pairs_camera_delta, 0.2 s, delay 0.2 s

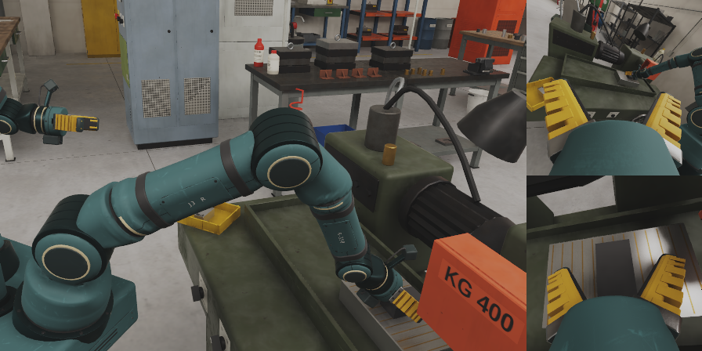R 304 264 994, 66 51 54, 37 41 -83, 87. L -417 -123 1108, 99 9 9, 8 12 -99, 87. Camera 732, 5 -91 -42

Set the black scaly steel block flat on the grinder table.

R: position x=-48 y=-47 z=-40 grip=+1 | L: position x=+0 y=+0 z=+0 grip=+1
